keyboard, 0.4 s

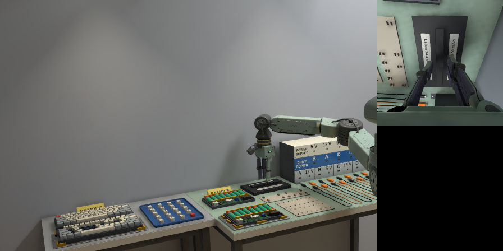R 309 596 1916, 0 100 0, -40 0 92, 32. Camera 1453, -1 18 98, 100 6 0

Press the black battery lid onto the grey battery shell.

> f12
